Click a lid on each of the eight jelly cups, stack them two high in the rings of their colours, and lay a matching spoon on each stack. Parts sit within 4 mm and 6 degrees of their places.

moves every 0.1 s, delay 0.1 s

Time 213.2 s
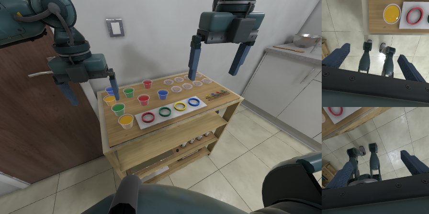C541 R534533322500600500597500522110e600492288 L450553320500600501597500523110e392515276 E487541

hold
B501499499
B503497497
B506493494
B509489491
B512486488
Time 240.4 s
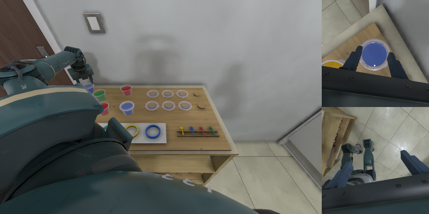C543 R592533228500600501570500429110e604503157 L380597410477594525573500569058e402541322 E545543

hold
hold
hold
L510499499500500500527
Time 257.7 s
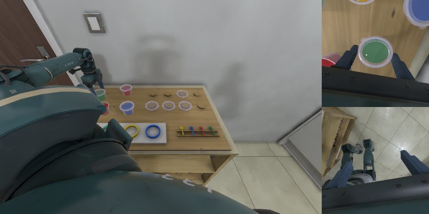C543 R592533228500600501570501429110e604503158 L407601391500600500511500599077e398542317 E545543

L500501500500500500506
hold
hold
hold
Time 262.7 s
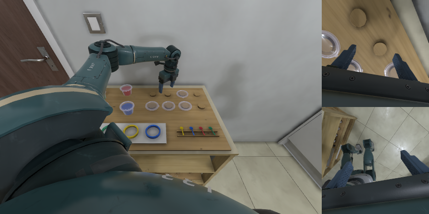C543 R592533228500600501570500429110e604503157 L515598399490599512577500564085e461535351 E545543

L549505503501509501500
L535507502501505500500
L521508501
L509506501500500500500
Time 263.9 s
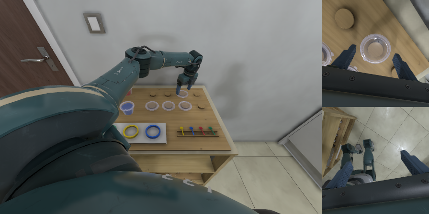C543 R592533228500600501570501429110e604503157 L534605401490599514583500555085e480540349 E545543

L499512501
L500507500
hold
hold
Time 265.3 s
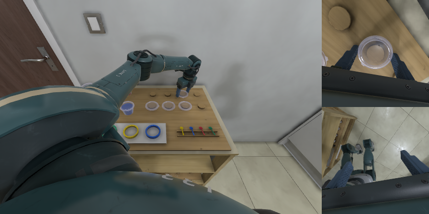C543 R592533228500600501570501429110e604503157 L534608401490598514583500555076e481541349 E545543

L496485499
L485479498
L469479497
L453484496500499500500
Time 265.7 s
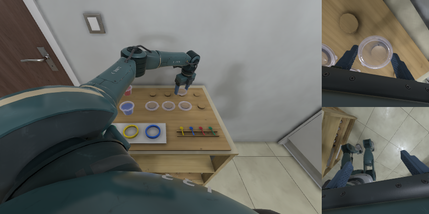C543 R592533228500600501570501429110e604503157 L527601400490598514583500555076e471537351 E545543

L444490495500498500500e442488500
L440495493e440492495
L440497493500498500500
L439496493500498500500
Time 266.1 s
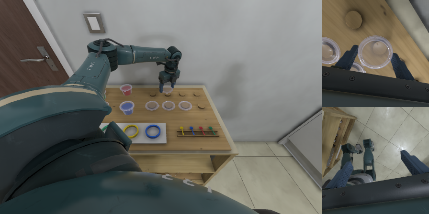C543 R592533228500600501570501429110e604503157 L502598397491598515582499557076e445534349 E545543

L439497493499498501500
L439496493499498501500
L440496494500497500500
L439497493500497500500
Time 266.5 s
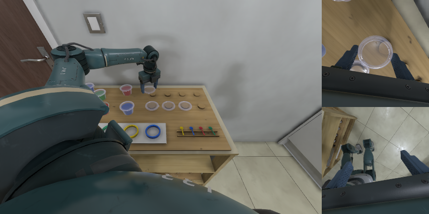C543 R592533228500600501570501429110e604503157 L475597394490599514580499560076e422536340 E545543

L439497493500498501500
L439496493500498501500
L440496493500497501500
L440497493e472511468
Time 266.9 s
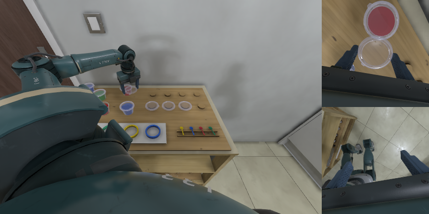C543 R592533228500600501570501429110e604503157 L449595391489598514578499563076e406540326 E545543

L439497493499498500500e475512468
L439497493499497500500e479510470
L440497493e482507471
L439497492500498501500e485507473
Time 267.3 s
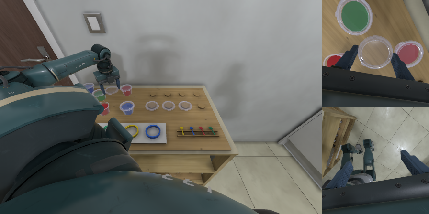C543 R592533228500600501570501429110e604503157 L422594387489599513576500565076e396544313 E545543

L439496493500497501500e488505476
L440496493e491505480
L440497493500498500500
L443498493500498500500
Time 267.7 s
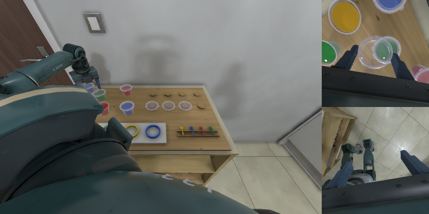C543 R592533228500600501570501429110e604503157 L395593384489599513574500568076e391546303 E545543

L449499494
L461501495500499501500e498501494
L474505497e500505498
L486505499e500502499
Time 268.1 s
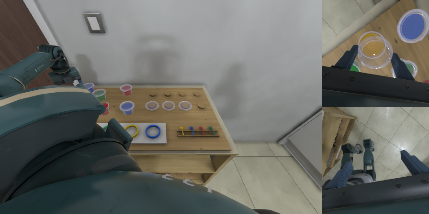C543 R592533228500600501570501429110e604503157 L378594382488599512573500569076e391546301 E545543

L495503500
hold
hold
hold
L501509500
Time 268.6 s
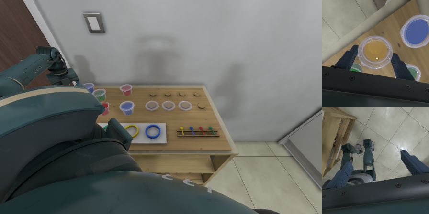C543 R592533228500600501570501429110e604503157 L376594382488598513572500569076e390546301 E545543

L503517500
L502516501
L501511501
L500506500
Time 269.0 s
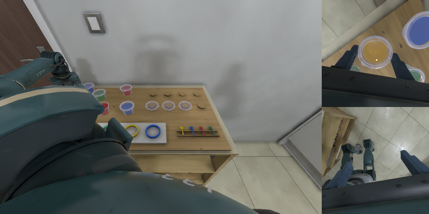C543 R592533228500600501570501429110e604503157 L377600382488598512572500569076e391547301 E545543

hold
hold
L500501500500500500507
hold
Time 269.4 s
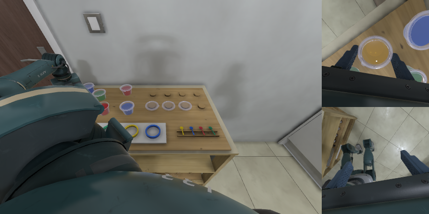C543 R592533228500600501570501429110e604503158 L377601382488598513572500569077e390547300 E545543

L500500500
hold
L499496501
L498490502
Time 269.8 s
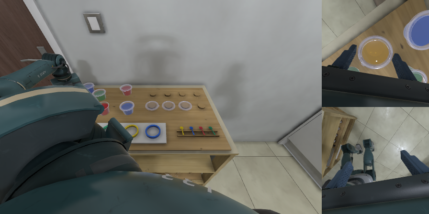C543 R592533228500600501570501429110e604503157 L377601382488598513572500569083e390547300 E545543

L498490502
L499495501
hold
hold
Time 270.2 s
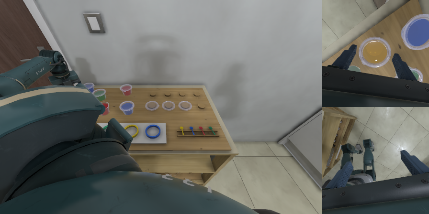C543 R592533228500600501570501429110e604503157 L376598382488598513572500569083e391546301 E545543

L500500500500500500475
hold
hold
hold
hold
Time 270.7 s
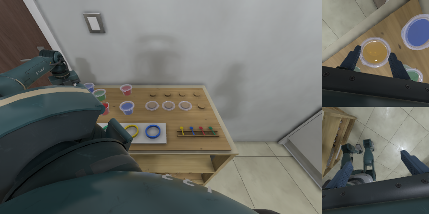C543 R592533228500600501570501429110e604503157 L376598382488598513572500569058e391546301 E545543

hold
L499502501
L497507503e502505503
L497510503
L498512501
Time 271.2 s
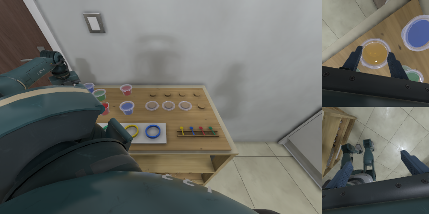C543 R592533228500600501570501429110e603503158 L376599383488598513573500569058e391547302 E545543

L498515501
hold
L498510501
L498504501
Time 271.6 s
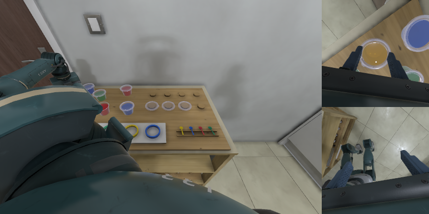C543 R592533228500600501570501429110e603503158 L375600384488598513573499569058e391547303 E545543

L499496501
L499488501
L500485500
hold
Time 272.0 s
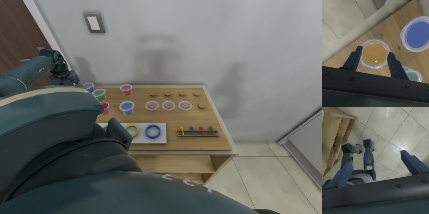C543 R592533228500600501570500429110e604503157 L376596383488599513573500569058e391545302 E545543

L500498500
hold
L500500500
B500500505
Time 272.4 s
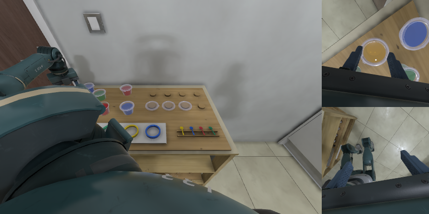C543 R592533228500600501570501429110e604503157 L376595383488598513573500569058e391545302 E545543

B500500518
B500500536
B501500550
B501500559
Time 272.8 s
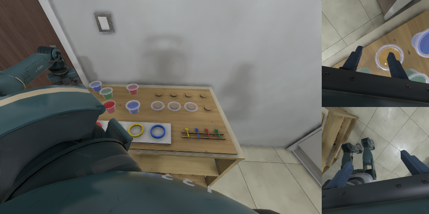C543 R592533228500600501570501429110e604503158 L376595383488598513572500569058e391545302 E545543

B501500559
B501500553
B501500540
B501500522
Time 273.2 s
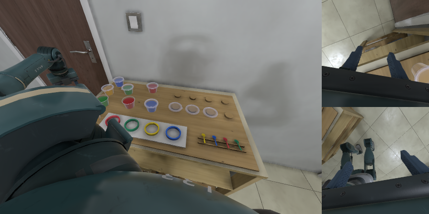C543 R592533228500600501570500429110e604503157 L376595383488598513572500569058e391545302 E545543

hold
hold
hold
hold
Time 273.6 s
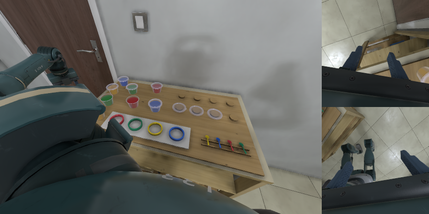C543 R592533228500600501570500429110e604503158 L376595383488598513572500569058e391545302 E545543

hold
L512500499500500500527
L525500497
L540500495500499500500
L552500494500498499500e499503496
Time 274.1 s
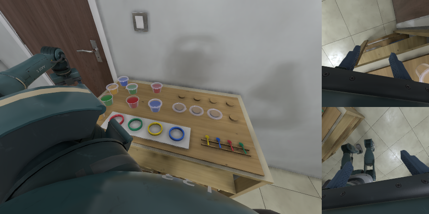C543 R592533228500600501570501429110e604503157 L383595382488598513572500569076e390545300 E545543

L560500493499497499500e501504501
L564501492499496498500e503500508
L566501492499496498500e505498513
L566501492498496498500e507499517
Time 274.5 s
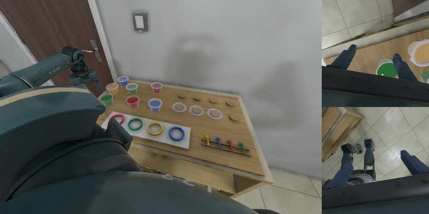C543 R592533228500600501570500429110e604503157 L409595379489599511569499573085e391545303 E545543

L566500492498495498500e511498524
L566500492499495497500
L566500492499495497500
L566501491498494498500
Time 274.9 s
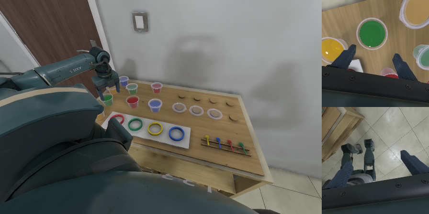C543 R592533228500600501570500429110e604503157 L438595375491599509564499577085e397543315 E545543

L566501492499494498500
L565501492499495497500
L566500491498495497500
L566500491498494497500
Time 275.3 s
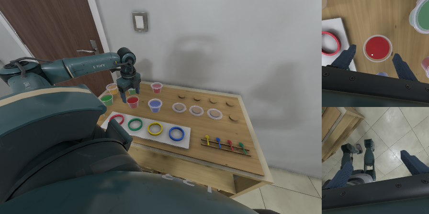C543 R592533228500600501570500429110e604503157 L467595372493600506557499582085e410538331 E545543

L566500492499494497500
L565500492499494497500e547488530
L565500491499495498500e551486527
L565500492499495498500
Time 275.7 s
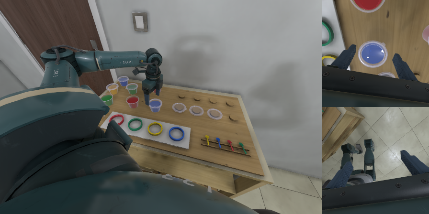C543 R592533228500600501570500429110e604503157 L496595368495600503549500587085e431534344 E545543

L565500492499495497500
L565500491499495497500
L565501491499496498500
L564502492499496498500
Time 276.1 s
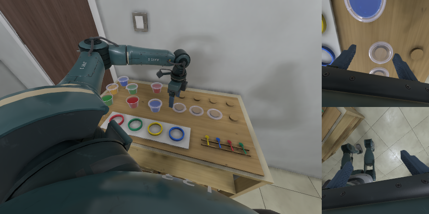C543 R592533228500600501570500429110e604503157 L524594365498600501542500591085e456532351 E545543

L559506492499496498500e555501500
L549512493e547501496
L531516496500499499500e532507497
L514517499e512508498
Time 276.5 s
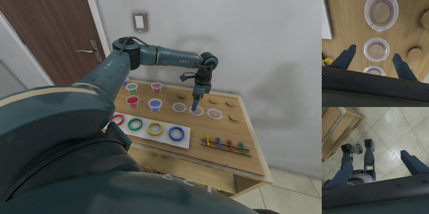C543 R592532228500600501570501429110e604502157 L548597361499600500538500592085e477533350 E545543

L503512500
hold
hold
hold
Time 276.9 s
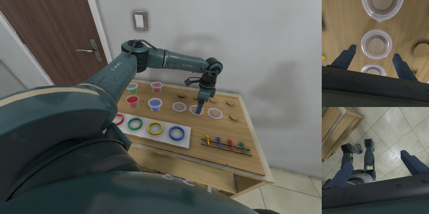C543 R592532228500600501570501429110e603503158 L550601361500600500538500593085e478533350 E545543

L496508502
L494515503
L495516502
L498513501
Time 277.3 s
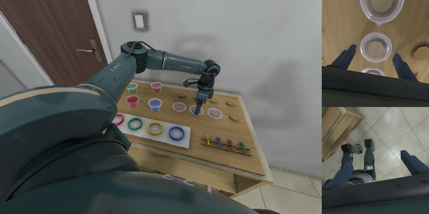C543 R592532228500600501570501429110e603503158 L549605362500600500538500593085e477536350 E545543

L499507500
hold
hold
hold
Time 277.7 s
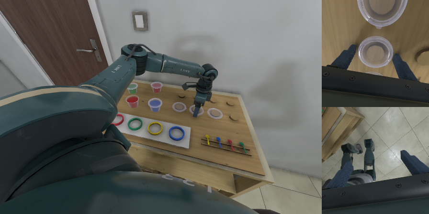C543 R592532228500600501570501429110e603503158 L548607362500600500538500593085e477536350 E545543

L500500500500500500497
hold
hold
L500500500500500500497
hold
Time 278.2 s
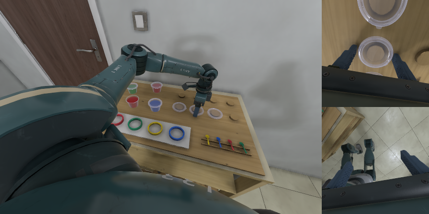C543 R592532228500600501570501429110e603503158 L548607362500600500538500593079e477536350 E545543

L500500500500500500497
hold
L500500500500500500497
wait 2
L499495500
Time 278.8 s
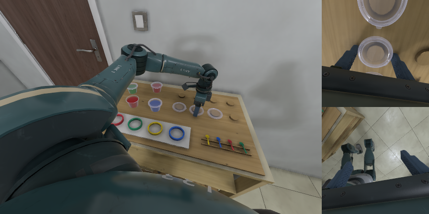C543 R592532228500600501570501429110e603503158 L548607362500600500538500593077e477536350 E545543

L498485501
L489477502
L474473504
L459477507
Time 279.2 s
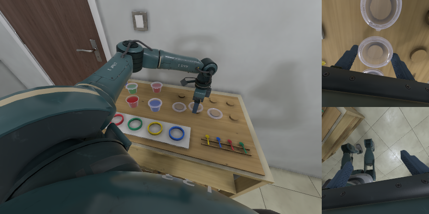C543 R592532228500600501570501429110e603503158 L542599363500600500538500593077e470532351 E545543

L448486508
L442494509
L440496509
L440496509e444500487
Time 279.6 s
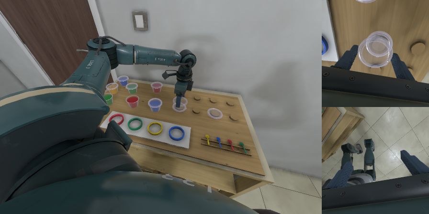C543 R592532228500600501570501429110e603503158 L518595366501600500538500593077e446532349 E545543

L440497509
L440497509500500501500
L440497509
L441496509
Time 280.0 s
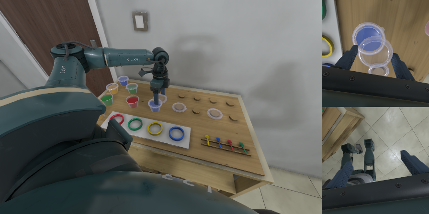C543 R592532228500600501570501429110e604503157 L492594370500600500538500592077e423535340 E545543

L440497508
L444497508
L449499507
L460502506
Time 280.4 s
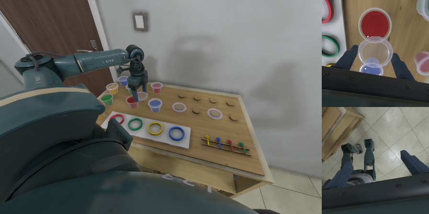C543 R592532228500600501570501429110e604503158 L467593373501600500538500592077e408539328 E545543

L474505504
L487505502
L495503501
hold
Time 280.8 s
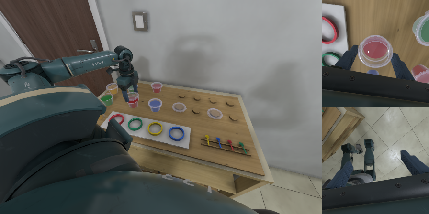C543 R592532228500600501570501429110e604503158 L460595374500600500538500592077e404540325 E545543

hold
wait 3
L501500500
hold
hold
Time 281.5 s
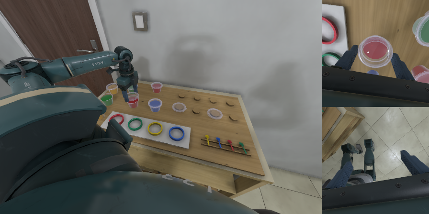C543 R592532228500600501570501429110e604503158 L460595375500600500538500592077e404540325 E545543

hold
L501507500
L501513499
L501512499
L500508500
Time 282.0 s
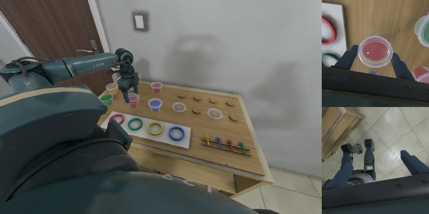C543 R592532228500600501570501429110e604503158 L460598374500600500538500592077e405540325 E545543

L500504500
hold
L500501500
hold
L500501500500500500507
